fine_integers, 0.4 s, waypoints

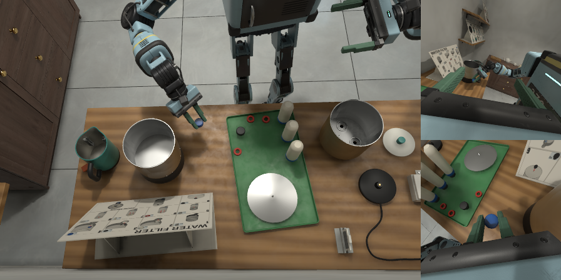R 393 -349 132, 53 36 -76, 54 -84 -2, 29. L 368 55 471, -7 -99 -9, -99 6 12, 110. Base. Camera 869 -331 1148, -37 1 -93, 18 98 -6
39333,-34887,13235,-26555,-7776,-9642,2855,36762,5514,47084,12842,-12163,10255,11000,0,0,0

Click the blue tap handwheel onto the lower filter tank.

34177,-45308,14016,-28805,-2601,-10311,0,36760,5518,47096,12845,-12165,10253,11000,-1,5,0
